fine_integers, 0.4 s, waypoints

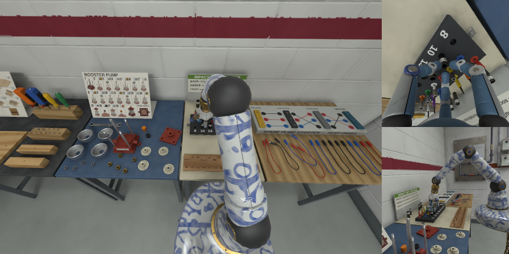R 584 96 84, 23 3 -97, 96 15 23, 19, tips 0 -17 146, 15 9 146, -15 9 146. Base. Camera 16 153 727, 63 2 -78, 3 -100 0
58372,9574,8439,19362,22613,2540,1873,0,-1696,14561,1522,902,14643,-1513,867,14627,0,0,0

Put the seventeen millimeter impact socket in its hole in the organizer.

65384,10462,13732,18795,21958,3735,3501,0,-2574,14613,2159,1296,14643,-2252,1305,14626,-24,-13,1
